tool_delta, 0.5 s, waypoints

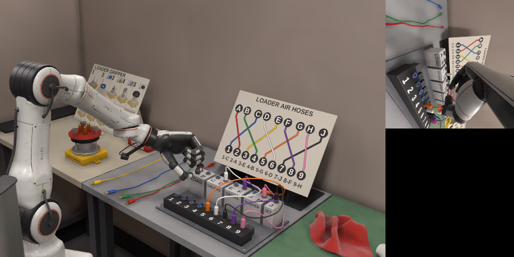R 30 744 1467, 64 62 -45, 58 0 82, 8, tips 24 46 154, 25 88 156, 9 62 106, -14 57 94, -30 56 85. Base. Camera 890, 1 36 93, 100 -2 0

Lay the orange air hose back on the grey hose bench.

R518474585496471498501t500500500i500500500m500500501r500500500l500500500 B500500500
